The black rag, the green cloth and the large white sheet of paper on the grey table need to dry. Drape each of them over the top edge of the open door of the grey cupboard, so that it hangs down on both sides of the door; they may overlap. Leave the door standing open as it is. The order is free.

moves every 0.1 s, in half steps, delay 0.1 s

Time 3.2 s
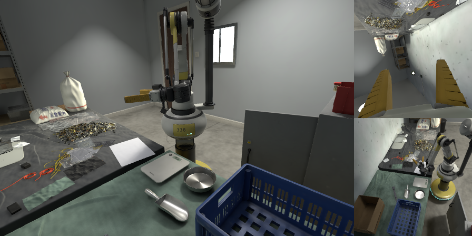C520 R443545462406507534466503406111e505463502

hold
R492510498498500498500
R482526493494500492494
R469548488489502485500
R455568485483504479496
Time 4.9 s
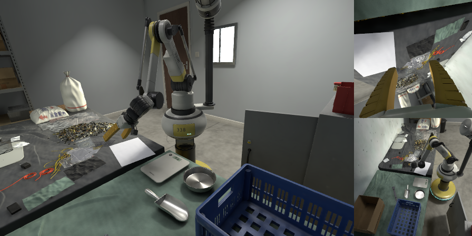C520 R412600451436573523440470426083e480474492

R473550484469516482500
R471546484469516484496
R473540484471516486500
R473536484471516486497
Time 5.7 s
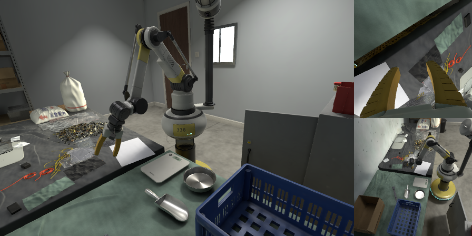C520 R399617444456590500417460463070e465480493

R469522488471518488500
R467520488471520490496
R465516488471520490500
R463512490471520490497
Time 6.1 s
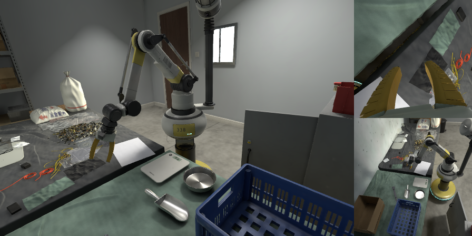C520 R392622442463592486409461485063e458483495

R462510492473520490500
R460510494473522490496
R460506496472522492500
R456504497470522492497
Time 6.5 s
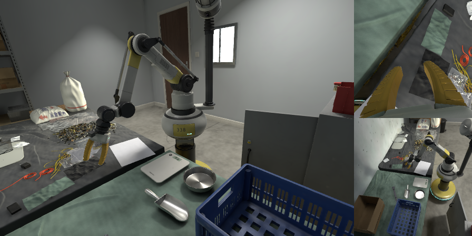C520 R383624440466590472406467508057e451487498

R456502499470522492500
R454500501470522492497
R454496503472522492500
R454494505472522492496
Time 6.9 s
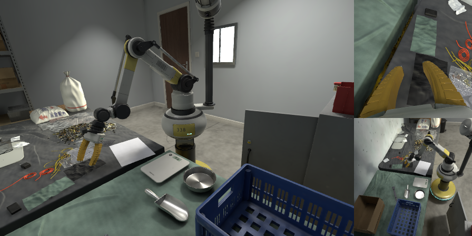C520 R373624440465584459408477531052e445490502

R452494507472522492500
R449494511472522494500
R449492515472524494500
R455492515476522495497
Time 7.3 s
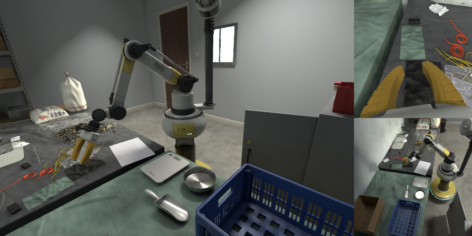C520 R362622443461576448414490550049e439493506

R465492514480516495500
R473494510486510497500
R484496507492508500500
R490498505494506500500
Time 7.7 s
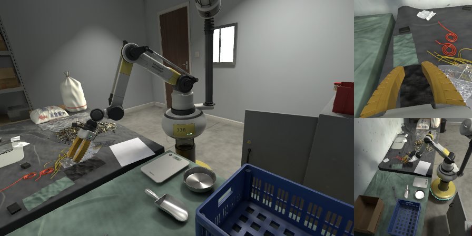C520 R356621445458572444419499559047e436495509

R494498504
hold
R500500498
hold
hold
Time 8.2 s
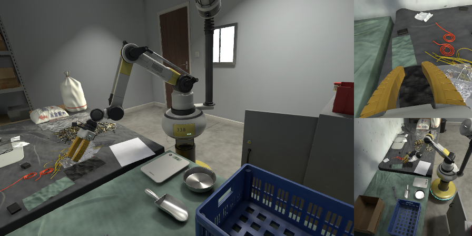C520 R355621445458571443420500560047e435495509

R498512496
R492530492498502500500
R489548487
R489560483
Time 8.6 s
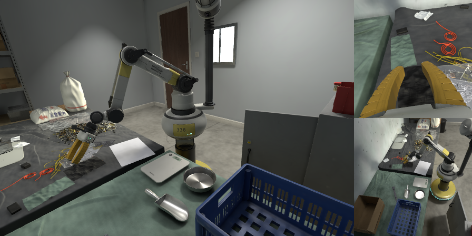C520 R354627444457570443420500560047e433501508

R491556487
R496542496
R500524500
hold
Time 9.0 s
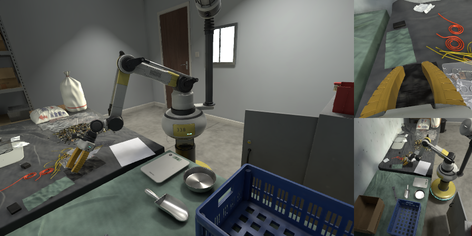C520 R352636442457570443420500560047e429510505

hold
hold
R500504500
R500508500
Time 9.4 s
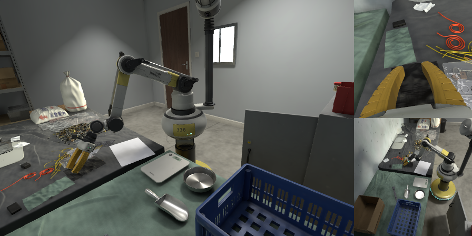C520 R352637442457570443420500560047e429510505

R500510500
R500512500
R500512502
R500510502
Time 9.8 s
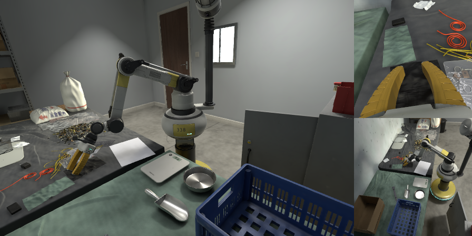C520 R352639442457570443420500560047e428512505

R500500500500500500497
R500500500500500500496
R500500500500500500508
hold
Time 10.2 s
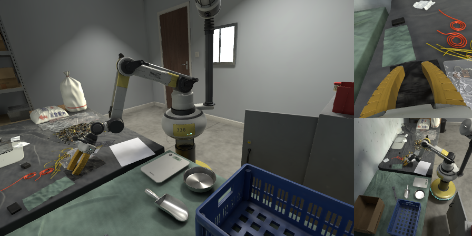C520 R353639442457570443420500560046e428512505

hold
hold
R500502500
R500504500500500500490
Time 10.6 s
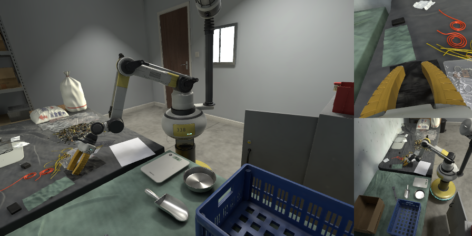C520 R352639442457570443420500560045e428512505

R498504498500500500490
R498504498500500500490
R500504500500500500490
R500504500500500498490
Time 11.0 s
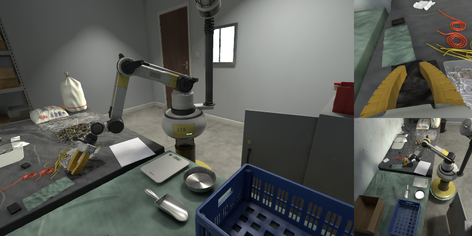C520 R352639442457570443420500560036e428512505

R500504500500500498490
R500504498500500500490
R500504500
R500504500500500500490
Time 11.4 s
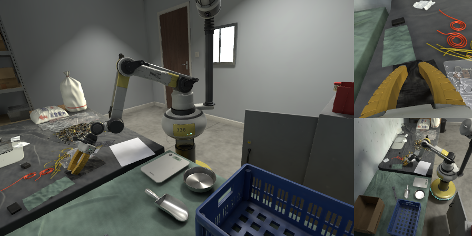C520 R352639442457570443420500560027e428512505

R500504500500500500490
R500504500502500500490
R500504500502500498490
hold
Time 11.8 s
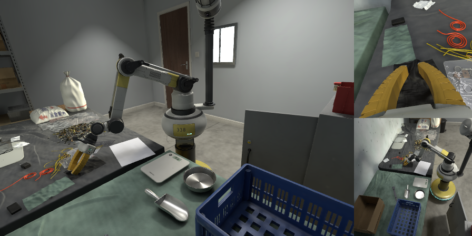C520 R352639442457571443420500560027e428512504

R500504500500500500500
R500504500500500500490
R500504500500500500491
R500504500500500500491
R500504500500500500491
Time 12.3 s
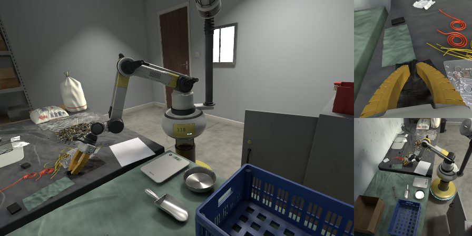C520 R352639442457570443420500560018e428512504

hold
R498504500500500500494
R498502500500500500495
R500502500500500500495
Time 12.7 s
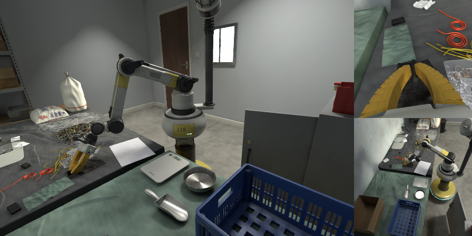C520 R352639442457570443420500560009e428513504

R500504500500500500495
hold
R500502500
hold
hold
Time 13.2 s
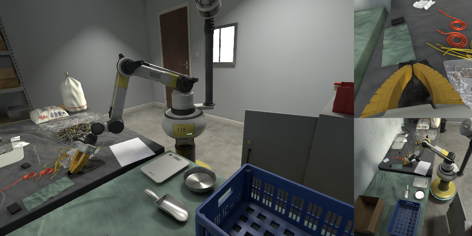C520 R352639442457570443420500560002e428513504

hold
hold
hold
hold
R502484504
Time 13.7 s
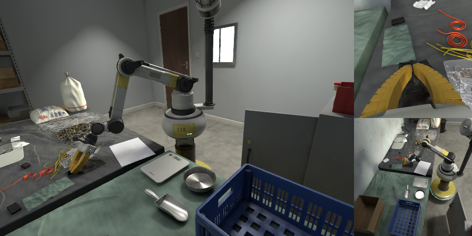C520 R352639442457570443420500560002e428513504

R506460508
R511432511500498500500
R515412513502496500500
R523400511502494500500
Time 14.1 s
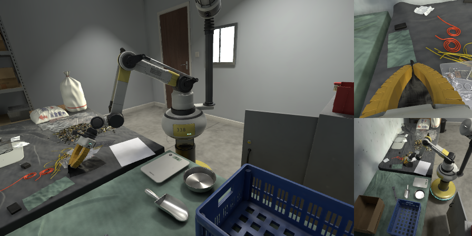C520 R355626444458571443419500559002e433500508

R532398506500490500500
R538398500498486500500
R542404496498484500500
R544408495498482500500
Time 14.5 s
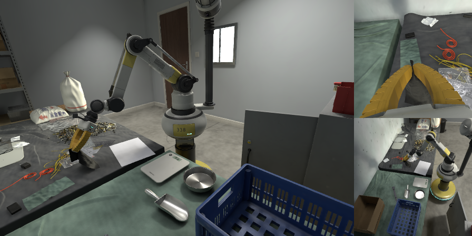C520 R363604445464571440414500551002e445481514

R544414495498482500500
R530438496498486502500
R520460495498490502500
R510482497
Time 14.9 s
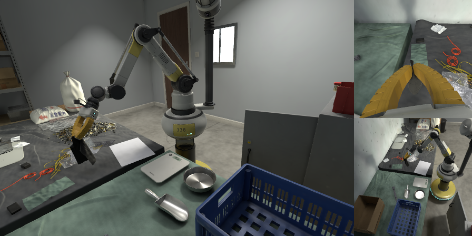C520 R370589444470571436409500542002e455472519

hold
R498500500500500500500
R498500500
hold
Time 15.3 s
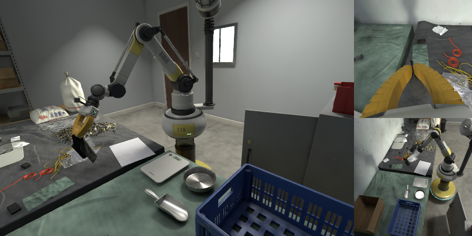C520 R370588444471571436409500542002e455471520

hold
hold
hold
hold
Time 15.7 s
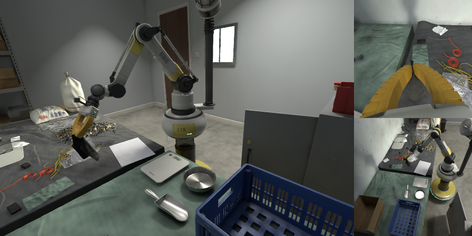C520 R370588444470571436409500542002e455471520

hold
hold
hold
hold
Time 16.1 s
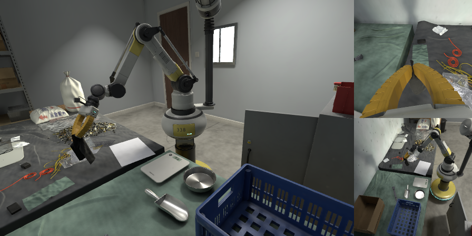C520 R370588444470571436409500542002e455471520

hold
hold
hold
hold
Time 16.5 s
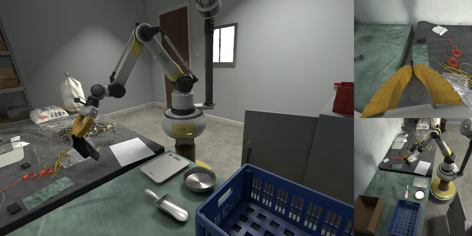C520 R370588444470571436409500542002e455471520

hold
hold
hold
hold
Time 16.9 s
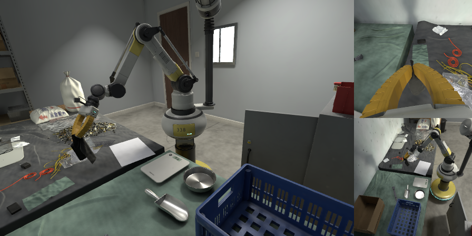C520 R370588444470571436409500542002e455471520

hold
hold
hold
hold
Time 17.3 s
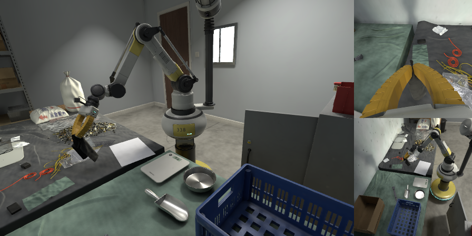C520 R370588444470571436409500542002e455471520

hold
hold
hold
hold
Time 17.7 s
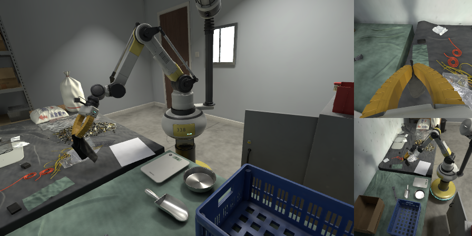C520 R370588444470571436409500542002e455471520

hold
hold
hold
hold
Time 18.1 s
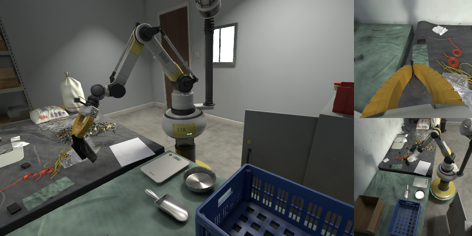C520 R370588444470571436409500542002e455471520

hold
hold
hold
hold
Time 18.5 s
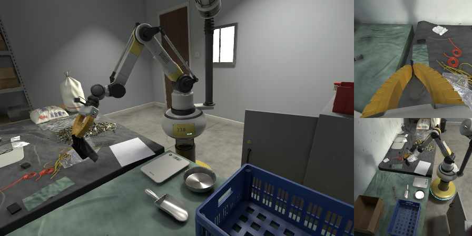C520 R370588444470571436409500542002e455471520

hold
hold
hold
hold
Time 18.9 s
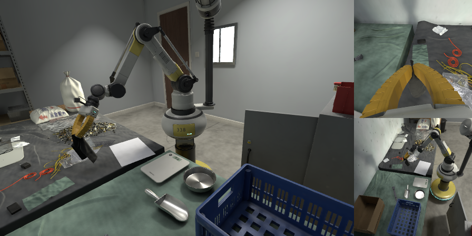C520 R370588444470571436409500542002e455471520

hold
hold
hold
hold
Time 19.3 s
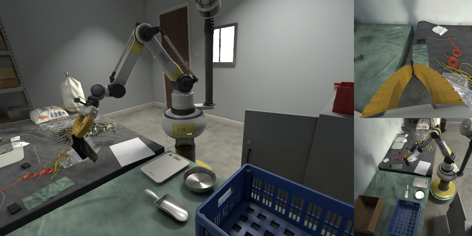C520 R370588444470571436409500542002e455471520

hold
hold
hold
hold
hold
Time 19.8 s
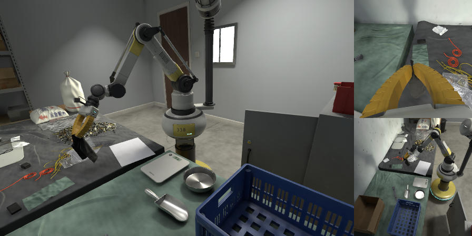C520 R370588444470571436409500542002e455471520

hold
R523492487500494500500
R548484475500488500500
R572476464502482500500
R586472459502478498500
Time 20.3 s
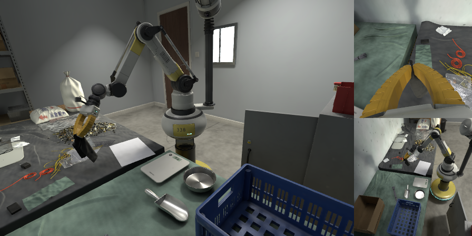C520 R377586440474571435407500536002e460468519

R597472457500474498500
R600472462500472498500
R600472466500474498500
R604472468500474500500
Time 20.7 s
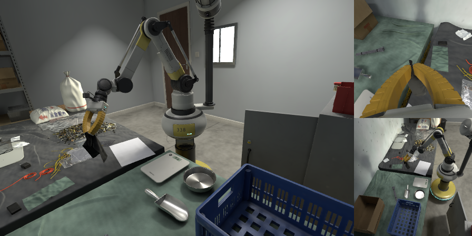C520 R398580432488572432402500518002e471463520

R606472474500472500500
R605472480500472498500
R605474486498472498500
R609476490498470498500
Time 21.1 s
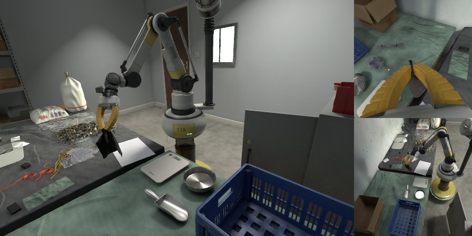C520 R422574426501573431400500498002e481458524

R606478496498470498500
R610480500498470498500
R612482502498470498500
R612484504500468498500
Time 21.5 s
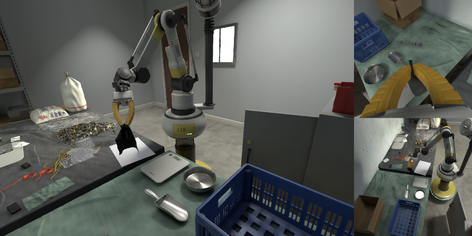C520 R446569425517572433403500476002e491455529

R608486504500466498500
R610488504498464498500
R610490504498464498500
R610492504500464498500
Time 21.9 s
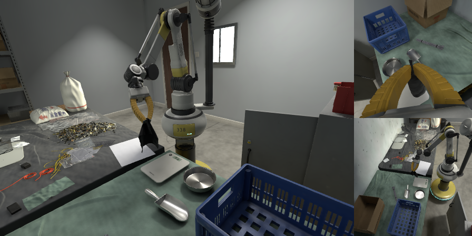C520 R471566426533572439412500453002e497454533

R608492506500464498500
R610494508500462498500
R610496508500462498500
R608498506500462498500
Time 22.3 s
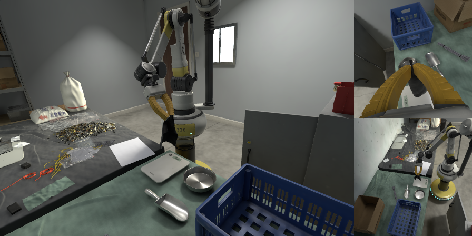C520 R495565428548573451428500430002e500453534

R606498508498460500500
R604498510500460498500
R604500510500462498500
R602504508500462498500
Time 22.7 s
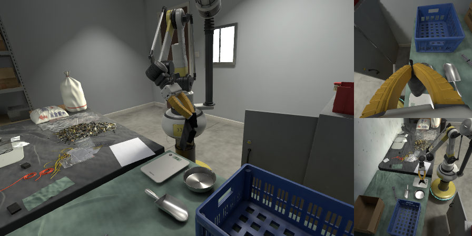C520 R519564430560573467451500413002e502453532

R601504512500460498500
R597504514500460498500
R595504519500462500500
R593506523500462498500
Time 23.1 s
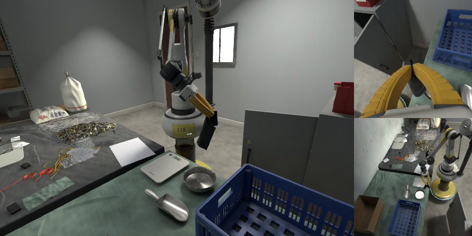C520 R541565433567573485479500402002e504455526

R592506529502460498500
R588506533502462498500
R588506541500462498500
R586506545500462498500
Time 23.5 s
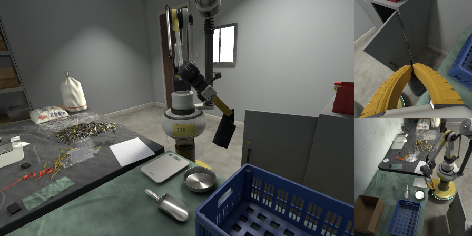C520 R561566440568573506508501400002e509456520

R583506549500462498500
R581506551500462496500
R579508557502462496500
R575508558502462498500
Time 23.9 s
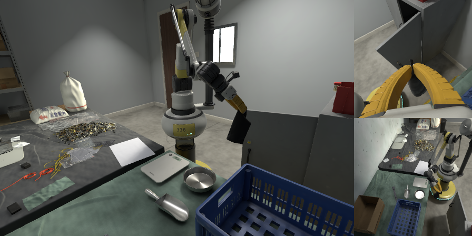C520 R580568451564572525536500407002e515458515

R569506560502462498500
R559506555502468496500
R546506543500476496500
R528504528500484498500
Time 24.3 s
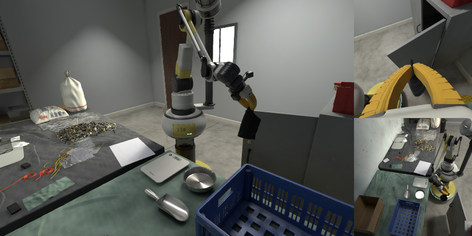C520 R594569464557571541559500419002e521460513

R511500513
R504500502
R500500500
hold
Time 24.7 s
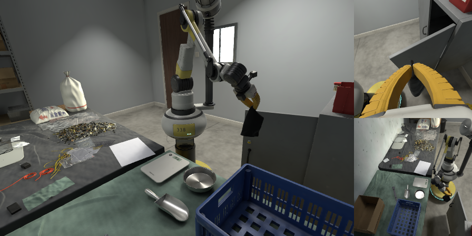C520 R596569467555571544562500422002e522460513

R500500500500498500500
R500500500
hold
hold
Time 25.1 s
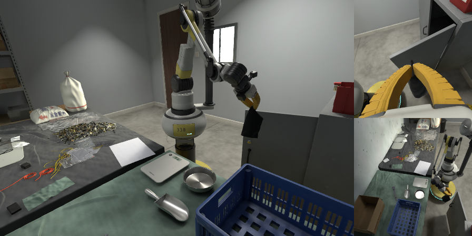C520 R596569467555571544563500422002e523460512

hold
hold
hold
hold
